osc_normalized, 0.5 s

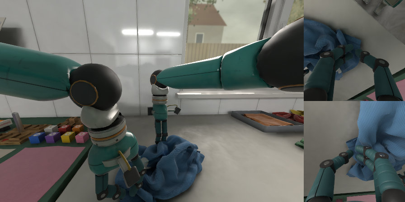R 561 -29 828, -10 0 -100, -98 -15 9, 4, tips 0 -11 145, 12 10 147, -12 11 147. L 373 59 829, 7 -10 -99, -56 82 -13, 4, tips 0 11 146, 12 -10 147, -12 -11 147. Base. Head 0 15. Camera 201 0 1083, 97 0 -26, 0 -100 0

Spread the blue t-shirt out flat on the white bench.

[-0.010, 0.010, -0.186, -0.005, 0.009, 0.003, 1.00, 0.000, 0.045, 0.001, 0.000, -0.042, 0.001, 0.000, -0.050, 0.001, -0.002, 0.000, -0.183, 0.001, -0.006, 0.001, 0.99, 0.000, -0.086, -0.037, 0.000, 0.070, -0.027, 0.000, 0.066, -0.024, 0.000, 0.000, 0.000, 0.000, 0.000]
